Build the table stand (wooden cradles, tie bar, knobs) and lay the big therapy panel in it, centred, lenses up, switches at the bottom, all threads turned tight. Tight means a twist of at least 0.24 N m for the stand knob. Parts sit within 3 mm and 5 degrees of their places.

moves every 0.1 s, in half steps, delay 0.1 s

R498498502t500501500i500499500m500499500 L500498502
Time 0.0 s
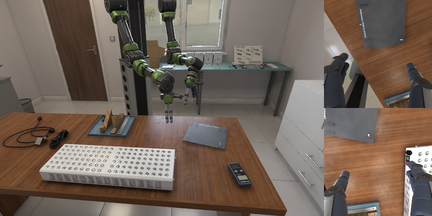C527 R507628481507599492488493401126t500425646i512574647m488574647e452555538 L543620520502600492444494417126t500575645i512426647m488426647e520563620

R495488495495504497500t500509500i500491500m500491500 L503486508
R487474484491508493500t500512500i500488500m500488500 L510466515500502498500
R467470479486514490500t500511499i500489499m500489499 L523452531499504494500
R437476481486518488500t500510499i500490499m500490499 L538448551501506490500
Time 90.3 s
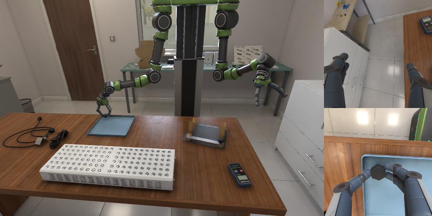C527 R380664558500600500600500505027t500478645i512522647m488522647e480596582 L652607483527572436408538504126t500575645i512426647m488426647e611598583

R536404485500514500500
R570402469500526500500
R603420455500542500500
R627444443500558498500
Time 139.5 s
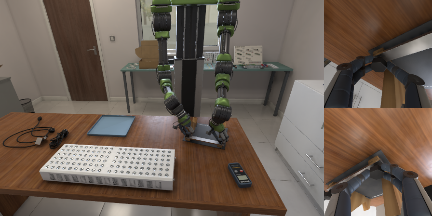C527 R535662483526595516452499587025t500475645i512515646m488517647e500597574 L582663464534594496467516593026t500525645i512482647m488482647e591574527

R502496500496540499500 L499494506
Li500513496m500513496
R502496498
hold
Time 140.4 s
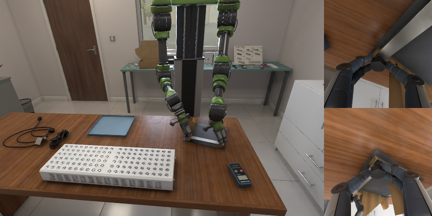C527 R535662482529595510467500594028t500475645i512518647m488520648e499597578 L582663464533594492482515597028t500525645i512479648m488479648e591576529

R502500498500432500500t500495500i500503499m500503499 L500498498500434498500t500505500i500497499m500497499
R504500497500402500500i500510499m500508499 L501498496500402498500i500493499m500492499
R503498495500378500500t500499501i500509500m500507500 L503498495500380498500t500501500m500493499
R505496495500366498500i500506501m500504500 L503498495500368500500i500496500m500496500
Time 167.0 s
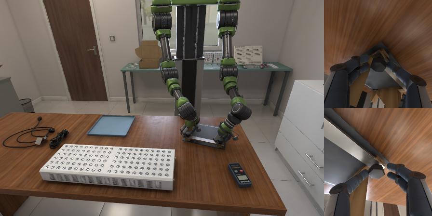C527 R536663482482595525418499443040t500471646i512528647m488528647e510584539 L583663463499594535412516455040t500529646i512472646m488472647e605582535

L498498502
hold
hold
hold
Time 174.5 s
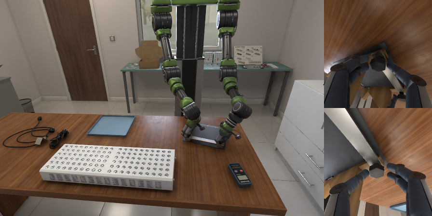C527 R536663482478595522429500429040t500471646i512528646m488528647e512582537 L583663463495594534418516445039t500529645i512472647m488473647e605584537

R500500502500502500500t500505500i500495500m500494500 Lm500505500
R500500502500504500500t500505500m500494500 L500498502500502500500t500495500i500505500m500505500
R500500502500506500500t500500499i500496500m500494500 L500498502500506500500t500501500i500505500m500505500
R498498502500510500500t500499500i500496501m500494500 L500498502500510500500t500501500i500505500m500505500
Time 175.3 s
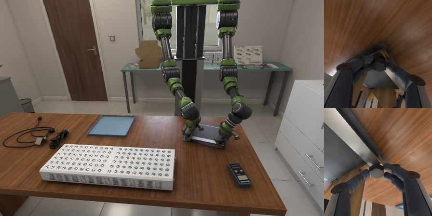C527 R536663482481595524421500439030t500473646i512520647m488520647e511582537 L583663463499594535412516455029t500527646i512482647m488481647e605583535

R494500503500588500500t500520493i500486494m500483494 L494498503500590500500t500483495i500511496m500511496
R496498501500592500500t500521492i500484494m500481493 L495498505500592500500t500477491i500516493m500516494
R496496501500582498500t500515495i500490496m500486495 L495496505500582502500i500515494m500516494
R498496500498558498500t500516494i500489496 L497496505500556502500i500516494m500517494
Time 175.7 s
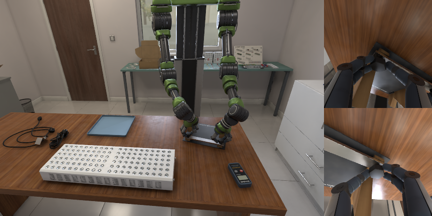C527 R535663482493595531402499481025t500475645i512518646m488518647e507587543 L582663463515594531401516500025t500525645i512483646m488482646e602577527

R498496500498532498500t500518494i500487496m500485495 L499496504500532502500t500480493
Rt500520493i500486495m500483494
hold
Rm500483493
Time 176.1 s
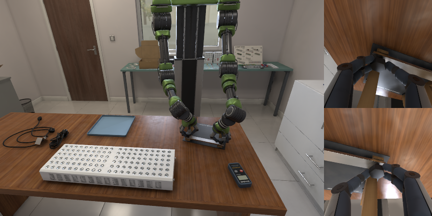C527 R535663482500595531400500500025t500476645i512518646m488518647e504589548 L582663463520594528403515519025t500524644i512483646m488482646e599573523

hold
hold
R500496498500512500500 L499496504500518500500
R500496498500524500500 L499496506500540500500
R500496498500536500500 L497496507500562500500
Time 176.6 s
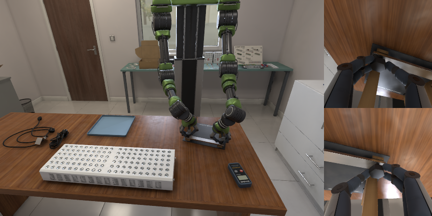C527 R535663482501595531400500503025t500476645i512518646m488518647e504590549 L582663463521594527404515524025t500524644i512483646m488482646e599573523

R498496498498542500500 L497496508500576500500
R498496498498544500500 L497496508500578500500
R498496498498540500500 L499496508500570500500
R500496498498528500500 L499496508502550500500
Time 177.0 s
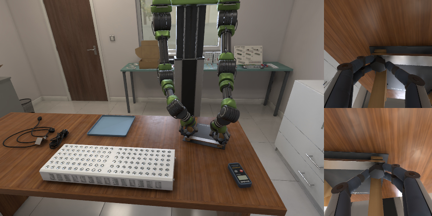C527 R535663482508595530403500525025t500476645i512518646m488518647e503592553 L582663463530594516420515559025t500524644i512483647m488482646e595570521

L501496506
hold
hold
hold
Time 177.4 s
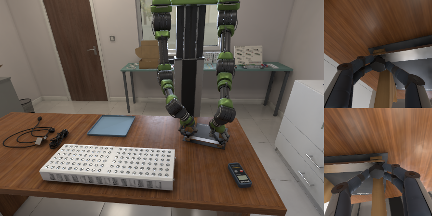C527 R535663482510595529406500534025t500476645i512518646m488518647e502593557 L582663463532594511432515571025t500524644i512483647m488482646e593569520

hold
R500496498500520500500 L501496506500518500500
R498496498500542500500 L501496508500540500500
R498496498498564500500 L501496508500564500500
R496496501498576500500 L501496510500576500500
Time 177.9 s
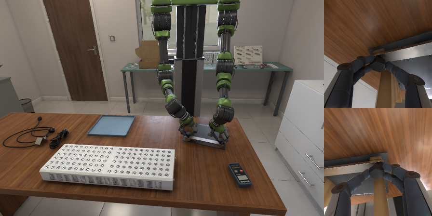C527 R535663482515595528413499550025t500476645i512518646m488518647e501594561 L582663464534594506444515582025t500524644i512483647m488482646e592571522

R496496501498578500500 L501496510500578500500
R498496498498572500500 L503496508500570500500
R498496498498552500500 L503496508500550500500
hold
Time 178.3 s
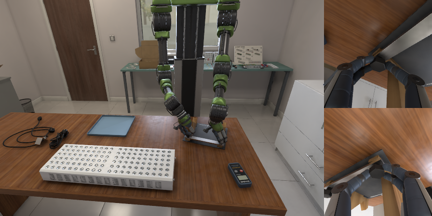C527 R535663483524595520439499579025t500476645i512518646m488518647e500596571 L582663464533594492480515597025t500524644i512483647m488482646e590576528

hold
hold
hold
hold
R497496496498498500500t500510497i500493498m500490497 L503496504500498498500t500490497i500509497m500509497
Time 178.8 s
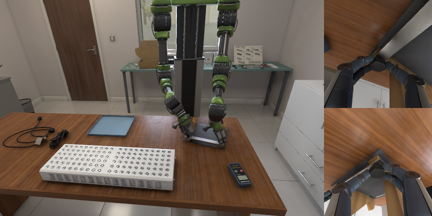C527 R535663483525595518443500582025t500476645i512518646m488518647e500597572 L582663464532594490485515598025t500524644i512483647m488481647e590576529

R497496496498496500500t500499500i500499500m500499500 L503496504500494498500t500501500i500501500m500501500
R497496496498486500500t500498500i500501500m500501500 L503496504500482498500t500502500i500499500m500499500
R499498496498472500500t500497500i500502500m500502500 L502496502500466500500t500503500i500498500m500498500
R499498496498442502500t500497500i500503500m500503500 L502498500500432500500t500503500i500497500m500497500
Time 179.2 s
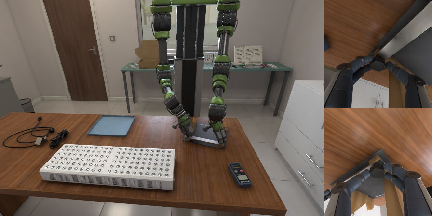C527 R535663482525595519440500580030t500474645i512521646m488521647e500596571 L582663464533594492481515597029t500526645i512480647m488479647e590576529

R502498498500414502500t500496500i500506500m500507499 L504498497500400500500t500504500i500492499m500493499
R504498497500394502500t500498500i500506500m500507499 L505498495500376500500t500502500i500491499m500493499
R506498499500384500500m500505499 L505498495500366500500t500500501i500492499m500495500
R508498499500382500500m500502500 L505498495500362500500i500497500m500499500
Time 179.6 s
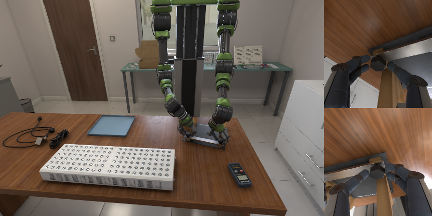C527 R535663482513595527411499546039t500471645i512526647m488528647e501594561 L582663464533594509435515575040t500529645i512472647m488472646e592571522

R506496501500382500500t500500501 L504496499500362500500i500501500
R507496503502382500500 L506496499500364500500
R507496503502382500500m500499500 L506496501500364500500
R507496503502382500500 L506498501500364500500
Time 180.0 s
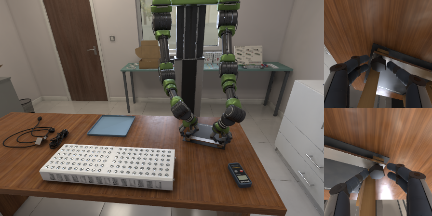C527 R535663482491595529403499475040t500471646i512528647m488529647e507587543 L582663463516594531401516501040t500529646i512472646m488472647e601575525

R505496503502388500500 L505498503500370502500
R503496506502418500500 L503498504498406502500t500501500
R503496504 L501496504498446502500
hold
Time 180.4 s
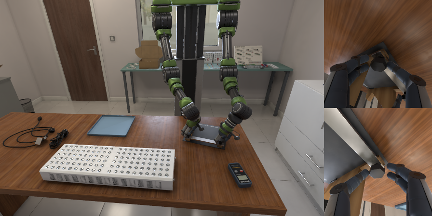C527 R536663482479595523426499433040t500471646i512528647m488528647e512582537 L583663463496594535415516449040t500529646i512472646m488472647e605583535

R500498500500494500500
hold
hold
hold
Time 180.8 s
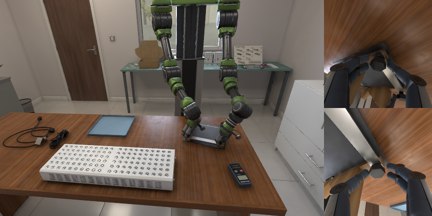C527 R536663482478595522429500429040t500471646i512528647m488528647e513582536 L582663463494594534418515444040t500529646i512472646m488472647e605584537

R499498504t500506500i500495500m500495500 Lt500495500i500505500m500505500
R499498504500502500500
R499498504500504500500t500501500i500495500m500495500 L498500502500502498500t500495500i500505500m500505500
R498498502500506500500i500495500m500495500 L498500502500506498500t500500499i500505500m500505500
R496500501500510500500t500499499i500495500m500495500 L500500502500510500500i500505500m500505500
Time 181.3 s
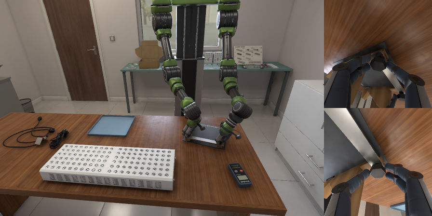C527 R536663482478595522429500430033t500473646i512523646m488524647e513582536 L583663463494594534418515445033t500527646i512476646m488476647e605584537

R498500500500516500500i500495500m500495500 L501498504500516500500t500501500i500505500m500505500
R498498500498530500500i500495500m500495500 L498498502500530500500i500505500m500505500
R498498500498548500500i500501500m500495500 L496498503500548500500i500505500m500499500
R496498503500566498500i500499500m500499500 L496498501500568500500t500498500i500501500m500501500
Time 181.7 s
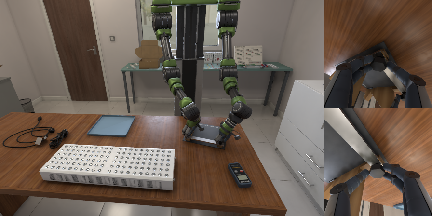C527 R536663482479595524423499436030t500471645i512519647m488518647e512582537 L583663463498594534414516451030t500528646i512481647m488481647e605583536

R494500503500580498500t500509498i500494498m500493497 L496498501500580500500t500490497i500506497m500507497
R496498503500580498500t500516495i500487496m500487495 L494496503500580500500t500483494i500512495m500513495
R497498505500574500500t500521493i500484494m500483493 L494496503500574500500t500480493i500516494m500516494
R499498506500552500500m500483493 L496494503500552502500t500481493i500517494m500517494
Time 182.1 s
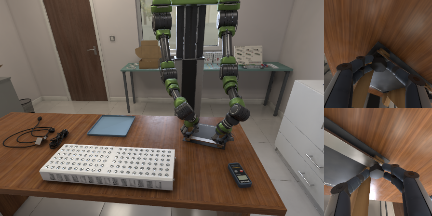C527 R535663481490595529405500469026t500474645i512517646m488518647e507586542 L582664464511594533402516488026t500525645i512482646m488482646e602578528

Rt500520493i500485494m500481493 Li500517493
hold
Lm500516494
Rt500519493
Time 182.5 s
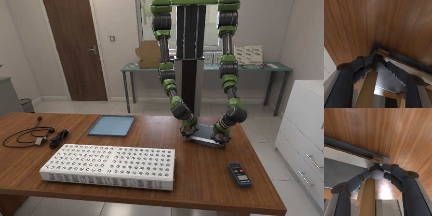C527 R535663482497595530400499490025t500475645i512516646m488518647e505588546 L582664464518594530402515510025t500524644i512482646m488482646e600574524

hold
hold
R501498504500522500500 L498494502500520500500
R501498504500544500500 L496494503498542500500
R499498504500566498500 L497494505498564500500
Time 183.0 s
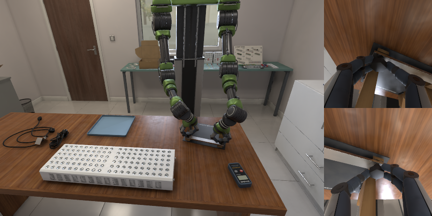C527 R535663482499595530400499499025t500476644i512516646m488518647e504589548 L582664464520594528403515518025t500524644i512483646m488482646e599573523

R499498504500578498500 L495494505498576500500
R499498504500580498500 L495494505500578500500
R499498506500574500500 L497494505500572500500
R501498506500552500500 L497494505502550500500
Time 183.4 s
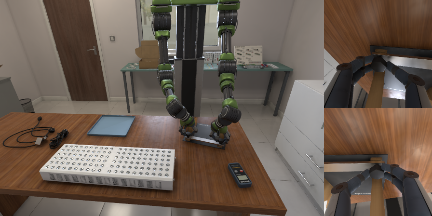C527 R535663482511595528408500538025t500475644i512516646m488519647e502593557 L582664464530594518418516555025t500524644i512482646m488482646e595570521

hold
R505498503500514498500 L498494502500512500500
L498494502
Ri500487495m500479491
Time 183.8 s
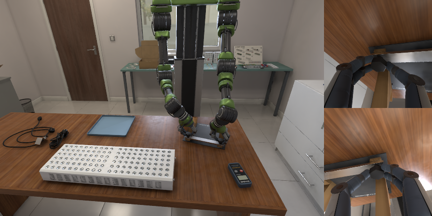C527 R535663482515595527413500549025t500475644i512515646m488519647e501594560 L582664464532594515425515564024t500524644i512482646m488483646e594569520

R505498505500504500500
hold
hold
R505498503500500500500 L498494502500522500500
R505498503500496500500 L497494505500542502500
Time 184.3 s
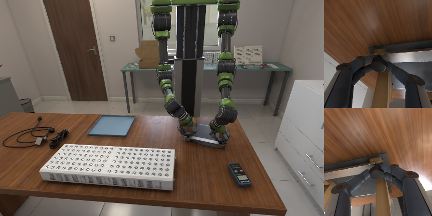C527 R535663482515595526413500549025t500475644i512515646m488519647e501594560 L582664464532594514426515566024t500524644i512482646m488483646e594569520

R505498503500492500500 L497494507500566502500t500483494i500519492
R505498503500490500500 L497494507498578500500
R505498503500490500500 L497494507498580500500
R505498503500490500500 L497494507500572500500
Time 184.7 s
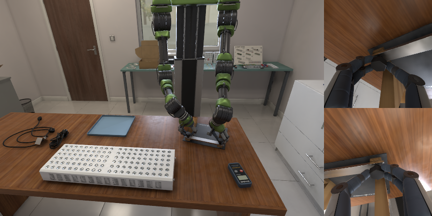C527 R535663482513595527410500544025t500476644i512516646m488519647e501594559 L582664464534594503450515585024t500524644i512481646m488484646e592571523

L497494505500552500500
hold
Lt500484495i500522491m500514494
hold
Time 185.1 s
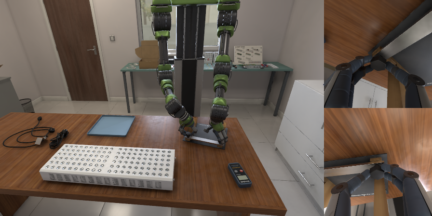C527 R535663482512595528409500541024t500476644i512516646m488519647e501593558 L583664464533594495474515595024t500523644i512480647m488484646e591575527

hold
Rt500514496i500490497m500484495 Lt500488497i500517494m500510496
Rt500505499i500496499m500494499 Lt500496499i500506498m500504499
Rt500499500i500501500m500501500 Lt500501500i500499500m500499500
Rt500498500i500502500m500502500 Lt500502500i500498500m500498500
Rt500497500i500503500m500503500 Lt500503500i500498500m500497500
Rt500496500i500503500m500503500 Lt500504500i500497499m500496499
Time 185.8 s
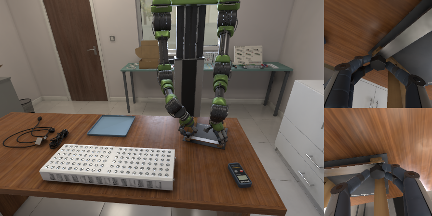C527 R535663481512595528409500541029t500474644i512518646m488522647e501593558 L583663464534594494475515596028t500525644i512477647m488482647e591575527

Rt500494500i500512500m500509499 Lt500507501i500492499m500487499
Rt500497501i500513500m500507499 Lt500504501i500493499m500488499
R501498504i500510500 Lm500491500
Ri500503500 Li500499500m500498500
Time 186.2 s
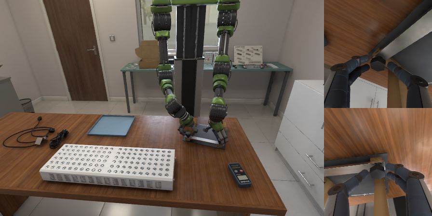C527 R535663482512595528409500541042t500469645i512528646m488528647e501593558 L582663464533594494476515596042t500531645i512471646m488472646e591575527

Ri500499500
hold
L500496500498500500500
R500494500 L496488488492500503500
R500488502 L490476475484500504500
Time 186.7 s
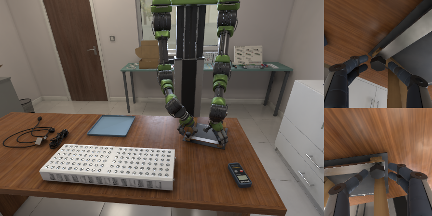C527 R535663482512595528409500541044t500469645i512530646m488530646e501593558 L582663464533594493476515596044t500531645i512470646m488469646e591575528

R500482502 L485454454473498508500
R500480502 L479432438465496511500
R500476502 L474404421458496514500t500496500
R500474500498498500500 L470382407452494515500t500488499
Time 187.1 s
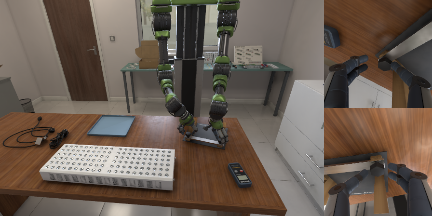C527 R535661482512595528409500541044t500469645i512530646m488530646e501593559 L580658459530594484474524594055t500541646i512470646m488469646e592578531

R498470500496498501500 L471378415456496515500t500494500
R498468500494498501500 L473378427460494516500t500499500
R496466501488500502500 L480388444469486521500
R494466501484500502500 L486400460478474528500
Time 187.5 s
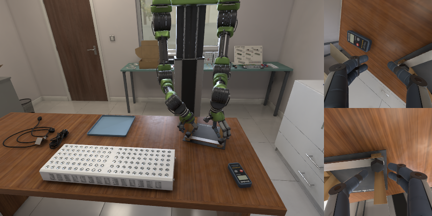C527 R535656482512596526409500541044t500469645i512530646m488530646e501594560 L575640444524589462469544584044t500530645i512470646m488469646e592580533

R494466501482500503500 L495418477489460536500
R494468499480498503500 L501432490500450544500
R494472499479498505500 L509448507511442549500
R492474497477498505500 L517458522517442550500
